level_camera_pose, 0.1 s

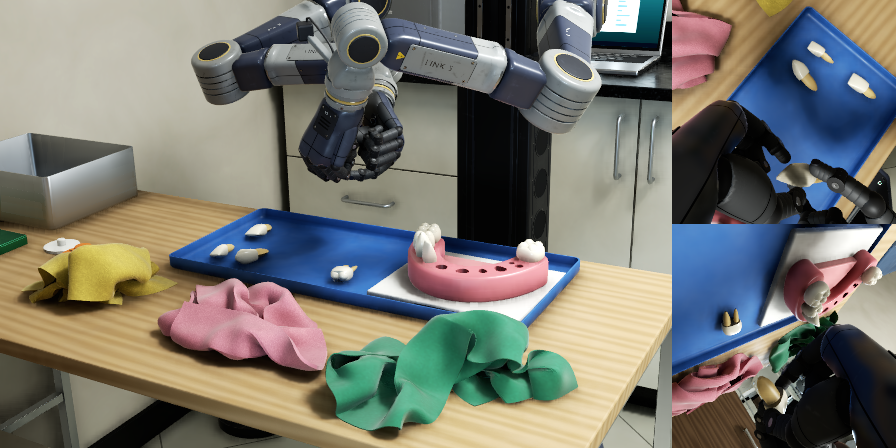R 0 405 1415, -65 22 -73, 69 56 -45, 10, tips 15 28 124, 16 62 125, 6 45 63, -11 43 56, -22 42 51. L -10 392 1390, 28 67 68, 72 -62 32, 15, tips 15 -26 124, 15 -67 126, 7 -43 74, -10 -40 66, -21 -39 59. Base. Camera 560, -1 33 94, 100 4 0
R500601604435522427569556455010t500500500i500500500m500500500r500500500l500500500 L497598597528567568572438532015t500500500i500500500m500500500r500500500l500500500 B500500500

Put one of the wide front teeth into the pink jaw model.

R500601604435522427569556455000t501511497i501490497l501500500 L497599599528567569572438531010t500497499i500504499l500500499
